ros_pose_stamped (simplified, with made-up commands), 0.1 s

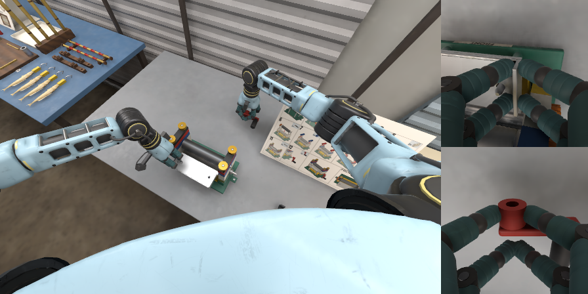R 566 -227 71, 0 0 -100, -60 -80 0, 15, tips 19 -17 130, 19 14 129, -19 5 130, -19 -5 130. L 389 102 105, -11 -23 -97, 65 72 -25, 1, tips 18 10 128, 19 -7 128, -19 -6 130, -19 10 129. Base. Camera 118 -13 672, 46 -10 -88, -21 -98 0
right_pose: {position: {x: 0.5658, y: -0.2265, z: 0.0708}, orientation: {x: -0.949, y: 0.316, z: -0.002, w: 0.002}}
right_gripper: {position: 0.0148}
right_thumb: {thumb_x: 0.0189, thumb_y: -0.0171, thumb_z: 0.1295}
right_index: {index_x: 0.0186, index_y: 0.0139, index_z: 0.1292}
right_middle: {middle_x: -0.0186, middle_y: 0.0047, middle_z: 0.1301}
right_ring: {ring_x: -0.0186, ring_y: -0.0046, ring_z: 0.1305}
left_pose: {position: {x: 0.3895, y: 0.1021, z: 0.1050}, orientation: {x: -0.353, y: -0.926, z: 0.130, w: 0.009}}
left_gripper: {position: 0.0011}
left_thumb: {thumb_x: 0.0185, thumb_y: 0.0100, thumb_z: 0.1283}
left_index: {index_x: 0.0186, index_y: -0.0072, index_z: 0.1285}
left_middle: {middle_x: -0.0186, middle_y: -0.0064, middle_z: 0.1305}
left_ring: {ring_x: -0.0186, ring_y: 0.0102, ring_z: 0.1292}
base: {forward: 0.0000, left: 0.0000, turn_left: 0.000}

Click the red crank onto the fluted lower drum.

right_pose: {position: {x: 0.5517, y: -0.2345, z: 0.1091}, orientation: {x: -0.960, y: 0.280, z: 0.022, w: 0.010}}
right_gripper: {position: 0.0000}
right_thumb: {thumb_x: 0.0188, thumb_y: 0.0039, thumb_z: 0.1196}
right_index: {index_x: 0.0176, index_y: -0.0201, index_z: 0.1072}
right_middle: {middle_x: -0.0186, middle_y: -0.0292, middle_z: 0.1042}
right_ring: {ring_x: -0.0186, ring_y: 0.0302, ring_z: 0.1044}
left_pose: {position: {x: 0.3929, y: 0.1099, z: 0.1360}, orientation: {x: -0.354, y: -0.926, z: 0.130, w: 0.009}}
left_gripper: {position: 0.0000}
left_thumb: {thumb_x: 0.0184, thumb_y: 0.0097, thumb_z: 0.1279}
left_index: {index_x: 0.0186, index_y: -0.0065, index_z: 0.1278}
left_middle: {middle_x: -0.0186, middle_y: -0.0055, middle_z: 0.1299}
left_ring: {ring_x: -0.0186, ring_y: 0.0098, ring_z: 0.1289}
base: {forward: 0.0001, left: 0.0001, turn_left: 0.000}
